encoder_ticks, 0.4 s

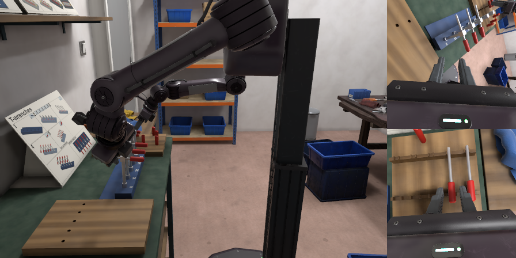R joints 2 18 -10 88 -24 -48 29, 565 -218 75, 56 10 -82, 17 -98 -1, 30. L joints 82 93 -110 99 -41 38 82, 397 366 218, 22 -69 -69, -40 -71 58, 27. Torso joints 916. Base. Camera 71 1086 568, 15 -93 -34, -99 -16 -1
2074,2258,1936,3051,1775,1499,2380,30,2979,3109,794,3178,1578,2480,2982,27,916,0,0,2048

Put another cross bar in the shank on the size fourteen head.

2083,2257,1927,3031,1787,1510,2372,30,2979,3109,794,3177,1578,2480,2982,27,916,0,0,2048
